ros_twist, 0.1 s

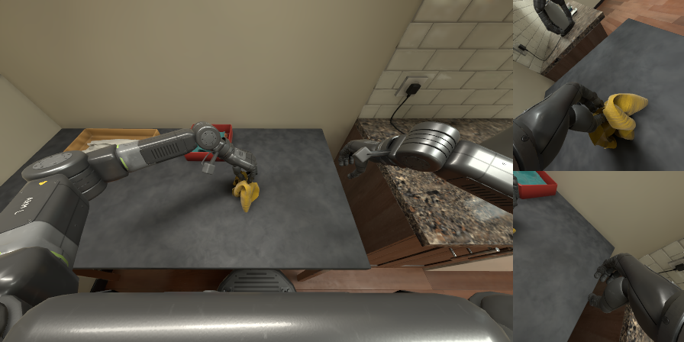R 394 -282 173, 0 0 -100, 99 14 0, 34, tips 15 22 124, 21 71 125, 4 71 125, -12 71 121, -27 74 109. L 424 38 74, -1 0 -100, 0 100 0, 0, tips 18 -40 124, 25 -55 125, 5 -53 126, -12 -50 122, -27 -51 109. Base. Head 0 53. Camera 68 -1 593, 60 0 -80, 0 -100 0

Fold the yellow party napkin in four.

right_twist: {linear: {x: 0.000, y: 0.000, z: 0.000}, angular: {x: 0.00, y: 0.00, z: 0.00}}
right_gripper: {position: 0.034}
right_thumb: {thumb_x: 0.000, thumb_y: 0.000, thumb_z: 0.000}
right_index: {index_x: 0.000, index_y: 0.000, index_z: 0.000}
right_middle: {middle_x: 0.000, middle_y: 0.000, middle_z: 0.000}
right_ring: {ring_x: 0.000, ring_y: 0.000, ring_z: 0.000}
right_little: {little_x: 0.000, little_y: 0.000, little_z: 0.000}
left_twist: {linear: {x: 0.001, y: -0.045, z: -0.015}, angular: {x: 0.00, y: 0.00, z: 0.00}}
left_gripper: {position: 0.000}
left_thumb: {thumb_x: 0.000, thumb_y: 0.000, thumb_z: 0.000}
left_index: {index_x: 0.000, index_y: 0.000, index_z: 0.000}
left_middle: {middle_x: 0.000, middle_y: 0.000, middle_z: 0.000}
left_ring: {ring_x: 0.000, ring_y: 0.000, ring_z: 0.000}
left_little: {little_x: 0.000, little_y: 0.000, little_z: 0.000}
cmd_vel: {linear: {x: 0.000, y: 0.000}, angular: {z: 0.00}}
head: {pan: 0.00, tilt: 0.00}
